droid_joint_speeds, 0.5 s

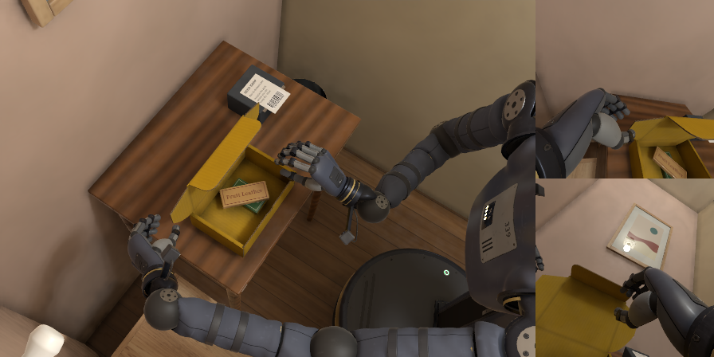R joints 12 20 -52 114 -83 -67 87, 532 -104 214, 94 -17 -30, 28 -15 95, 30, tips 15 25 124, 21 70 125, 4 70 125, -13 69 122, -27 73 110. L joints 63 10 -17 38 73 -65 3, 749 85 211, -16 -79 -59, -98 18 2, 30, tips 14 -25 125, 21 -69 126, 4 -69 125, -13 -70 121, -28 -72 109. Torso joints 719. Base. Camera 493 411 1264, 6 -41 -91, -98 -21 3

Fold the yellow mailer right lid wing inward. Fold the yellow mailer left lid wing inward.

[-0.13, 0.24, 0.35, 0.45, 0.85, 0.05, 0.02, 0.69, -0.002, -0.009, 0.004, 0.000, 0.002, 0.001, 0.000, 0.000, 0.002, 0.000, 0.000, 0.000, 0.000, 0.000, 0.000, 0.05, -0.04, 0.01, -0.14, 0.02, 0.04, -0.07, 0.69, 0.000, 0.000, 0.000, 0.000, 0.000, 0.000, 0.000, 0.000, 0.000, 0.000, 0.000, 0.000, 0.000, 0.000, 0.000, 0.002, 0.000, 0.000, 0.000]
